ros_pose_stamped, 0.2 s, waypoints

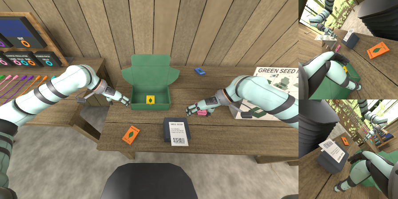R 379 -229 142, 0 0 -100, 7 100 0, 76, tips 13 -5 104, 17 84 105, 3 83 105. L 438 151 142, 11 -1 -99, 11 99 0, 67, tips 13 1 105, 18 -79 105, 4 -79 105. Base. Head 0 44. Camera 152 0 558, 60 0 -80, 0 -100 0
right_pose: {position: {x: 0.3790, y: -0.2287, z: 0.1423}, orientation: {x: 0.036, y: 0.999, z: 0.000, w: 0.001}}
right_gripper: {position: 0.0758}
right_thumb: {thumb_x: 0.0128, thumb_y: -0.0049, thumb_z: 0.1042}
right_index: {index_x: 0.0174, index_y: 0.0835, index_z: 0.1054}
right_middle: {middle_x: 0.0033, middle_y: 0.0834, middle_z: 0.1049}
left_pose: {position: {x: 0.4377, y: 0.1513, z: 0.1423}, orientation: {x: 0.057, y: 0.997, z: -0.001, w: 0.055}}
left_gripper: {position: 0.0673}
left_thumb: {thumb_x: 0.0129, thumb_y: 0.0008, thumb_z: 0.1047}
left_index: {index_x: 0.0176, index_y: -0.0790, index_z: 0.1054}
left_middle: {middle_x: 0.0036, middle_y: -0.0791, middle_z: 0.1054}
base: {forward: 0.0000, left: 0.0000, turn_left: 0.000}
head: {pan: 0.001, tilt: 0.769}

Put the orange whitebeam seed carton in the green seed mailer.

right_pose: {position: {x: 0.3789, y: -0.2283, z: 0.1425}, orientation: {x: 0.036, y: 0.999, z: 0.000, w: 0.001}}
right_gripper: {position: 0.0756}
right_thumb: {thumb_x: 0.0127, thumb_y: -0.0055, thumb_z: 0.1040}
right_index: {index_x: 0.0174, index_y: 0.0833, index_z: 0.1055}
right_middle: {middle_x: 0.0032, middle_y: 0.0832, middle_z: 0.1049}
left_pose: {position: {x: 0.4047, y: 0.1942, z: 0.1419}, orientation: {x: 0.070, y: 0.997, z: 0.001, w: 0.023}}
left_gripper: {position: 0.0669}
left_thumb: {thumb_x: 0.0130, thumb_y: 0.0003, thumb_z: 0.1047}
left_index: {index_x: 0.0176, index_y: -0.0792, index_z: 0.1054}
left_middle: {middle_x: 0.0036, middle_y: -0.0787, middle_z: 0.1054}
